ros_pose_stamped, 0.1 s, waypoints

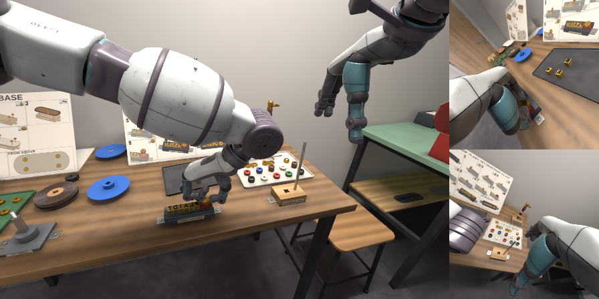R 659 -217 283, 0 0 -100, 100 0 0, 119, tips 21 -14 152, 30 130 154, 6 130 155. L 665 70 44, -1 5 -100, -6 -100 -5, 9, tips 24 -35 133, 27 -75 136, 9 -54 93. Camera 267 3 423, 88 2 -48, 3 -100 0
right_pose: {position: {x: 0.6586, y: -0.2170, z: 0.2828}, orientation: {x: -0.707, y: -0.707, z: 0.000, w: 0.000}}
right_gripper: {position: 0.1190}
right_thumb: {thumb_x: 0.0213, thumb_y: -0.0136, thumb_z: 0.1519}
right_index: {index_x: 0.0300, index_y: 0.1296, index_z: 0.1536}
right_middle: {middle_x: 0.0057, middle_y: 0.1303, middle_z: 0.1545}
left_pose: {position: {x: 0.6654, y: 0.0695, z: 0.0443}, orientation: {x: -0.999, y: 0.028, z: 0.006, w: 0.027}}
left_gripper: {position: 0.0087}
left_thumb: {thumb_x: 0.0245, thumb_y: -0.0353, thumb_z: 0.1333}
left_index: {index_x: 0.0265, index_y: -0.0746, index_z: 0.1358}
left_middle: {middle_x: 0.0086, middle_y: -0.0542, middle_z: 0.0929}

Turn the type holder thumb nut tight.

right_pose: {position: {x: 0.6584, y: -0.2171, z: 0.2829}, orientation: {x: -0.707, y: -0.707, z: -0.001, w: 0.000}}
left_pose: {position: {x: 0.6653, y: 0.0692, z: 0.0451}, orientation: {x: -0.992, y: 0.121, z: 0.003, w: 0.023}}
left_gripper: {position: 0.0089}
left_thumb: {thumb_x: 0.0245, thumb_y: -0.0369, thumb_z: 0.1328}
left_index: {index_x: 0.0267, index_y: -0.0749, index_z: 0.1354}
left_middle: {middle_x: 0.0086, middle_y: -0.0542, middle_z: 0.0930}
